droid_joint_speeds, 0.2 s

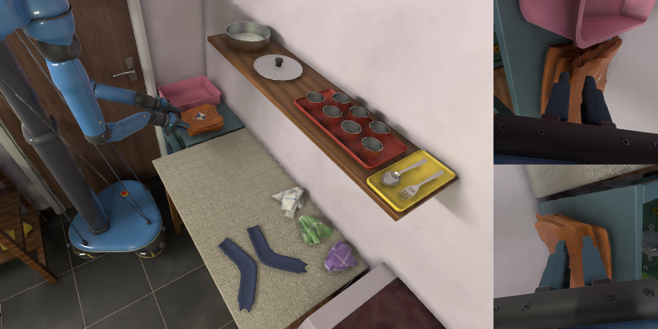R joints -33 -6 79 -55 -41 -19, 507 -77 81, 81 -10 -58, -58 4 -82, 20. L joints -24 -8 81 -33 -22 -47, 517 67 80, 81 -14 -57, 57 -3 82, 20. Torso joints 835. Base. Camera 79 -1228 1147, 40 53 -75, 84 -54 7

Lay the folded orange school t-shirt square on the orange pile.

[-0.09, -0.11, 0.20, 0.05, -0.12, -0.04, 0.78, -0.04, -0.14, 0.23, 0.05, -0.09, -0.04, 0.79, 0.000, 0.000, 0.000, 0.00]
